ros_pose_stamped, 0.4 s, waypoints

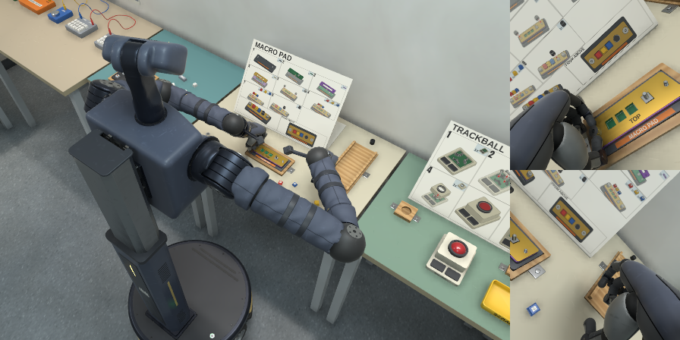R 443 -297 71, 0 0 -100, 97 22 0, 32, tips 15 14 108, 16 79 109, 6 43 74, -10 40 66, -21 39 59. L 451 -31 19, 0 0 -100, -100 5 0, 6, tips 17 -30 107, 18 -60 108, 6 -43 74, -10 -40 66, -21 -39 59. Base. Camera -413 -671 1236, 50 37 -78, 59 -80 -1
right_pose: {position: {x: 0.4427, y: -0.2970, z: 0.0715}, orientation: {x: -0.623, y: -0.782, z: -0.001, w: 0.002}}
right_gripper: {position: 0.0317}
right_thumb: {thumb_x: 0.0152, thumb_y: 0.0144, thumb_z: 0.1079}
right_index: {index_x: 0.0156, index_y: 0.0791, index_z: 0.1087}
right_middle: {middle_x: 0.0063, middle_y: 0.0433, middle_z: 0.0740}
right_ring: {ring_x: -0.0096, ring_y: 0.0400, ring_z: 0.0658}
right_little: {little_x: -0.0212, little_y: 0.0388, little_z: 0.0593}
left_pose: {position: {x: 0.4510, y: -0.0308, z: 0.0189}, orientation: {x: -0.688, y: 0.725, z: 0.002, w: 0.000}}
left_gripper: {position: 0.0063}
left_thumb: {thumb_x: 0.0174, thumb_y: -0.0304, thumb_z: 0.1068}
left_index: {index_x: 0.0181, index_y: -0.0600, index_z: 0.1079}
left_middle: {middle_x: 0.0064, middle_y: -0.0433, middle_z: 0.0741}
left_ring: {ring_x: -0.0099, ring_y: -0.0404, ring_z: 0.0657}
left_little: {little_x: -0.0210, little_y: -0.0394, little_z: 0.0592}
base: {forward: 0.0000, left: 0.0000, turn_left: 0.000}

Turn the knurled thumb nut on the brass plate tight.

right_pose: {position: {x: 0.4433, y: -0.2968, z: 0.0717}, orientation: {x: -0.623, y: -0.782, z: 0.000, w: 0.001}}
right_gripper: {position: 0.0318}
right_thumb: {thumb_x: 0.0150, thumb_y: 0.0146, thumb_z: 0.1085}
right_middle: {middle_x: 0.0063, middle_y: 0.0433, middle_z: 0.0741}
right_ring: {ring_x: -0.0097, ring_y: 0.0399, ring_z: 0.0657}
right_little: {little_x: -0.0207, little_y: 0.0390, little_z: 0.0589}
left_pose: {position: {x: 0.4525, y: -0.0324, z: 0.0183}, orientation: {x: -0.322, y: 0.947, z: 0.001, w: 0.000}}
left_gripper: {position: 0.0000}
left_thumb: {thumb_x: 0.0194, thumb_y: -0.0473, thumb_z: 0.0979}
left_index: {index_x: 0.0211, index_y: -0.0478, index_z: 0.0996}
left_middle: {middle_x: 0.0064, middle_y: -0.0434, middle_z: 0.0693}
left_ring: {ring_x: -0.0099, ring_y: -0.0404, ring_z: 0.0614}
left_little: {little_x: -0.0201, little_y: -0.0394, little_z: 0.0558}
